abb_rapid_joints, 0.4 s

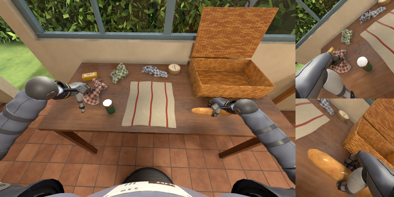R joints -3 53 -5 113 37 -63 25, 480 -380 90, 0 0 -100, 100 -3 0, 39, tips 16 19 124, 21 74 125, 4 74 125, -13 73 122, -28 71 109. L joints 17 57 -11 131 44 -88 39, 460 300 223, 0 0 -100, -100 0 0, 96, tips 15 12 123, 21 -106 124, 4 -106 125, -13 -107 122, -28 -104 102. Torso joints 760. Base. Head 0 52. Camera 125 0 665, 62 0 -79, 0 -100 0
T_ROB_R: MoveAbsJ [-2.7,53.0,-5.2,112.5,37.4,-63.1,25.5], vmax, fine, tool0;
T_ROB_R: g_MoveTo 39.3;
T_ROB_R: Set_thumb [15.7,19.5,124.3];
T_ROB_R: Set_index [20.8,73.6,125.3];
T_ROB_R: Set_middle [4.4,74.0,125.3];
T_ROB_R: Set_ring [-12.9,72.6,121.5];
T_ROB_R: Set_little [-27.9,71.0,109.4];
T_ROB_L: MoveAbsJ [16.5,56.8,-11.4,131.0,44.3,-87.9,39.2], vmax, fine, tool0;
T_ROB_L: g_MoveTo 96.0;
T_ROB_L: Set_thumb [15.1,12.0,123.1];
T_ROB_L: Set_index [21.1,-105.7,124.2];
T_ROB_L: Set_middle [4.0,-106.2,125.3];
T_ROB_L: Set_ring [-12.5,-106.9,121.5];
T_ROB_L: Set_little [-28.1,-104.4,102.2];
Set_torso [760.1];
Set_base [0.0,0.0,0.0];
Set_head [0.1,52.0];

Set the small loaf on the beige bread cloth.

T_ROB_R: MoveAbsJ [7.0,45.2,-14.3,116.0,28.7,-72.8,30.9], vmax, fine, tool0;
T_ROB_R: g_MoveTo 24.2;
T_ROB_R: Set_thumb [15.7,29.5,122.6];
T_ROB_R: Set_index [20.7,66.8,124.3];
T_ROB_R: Set_middle [4.6,71.7,124.8];
T_ROB_R: Set_ring [-12.6,70.5,120.7];
T_ROB_R: Set_little [-27.8,70.8,109.4];
T_ROB_L: MoveAbsJ [16.5,56.8,-11.4,131.0,44.4,-87.9,39.2], vmax, fine, tool0;
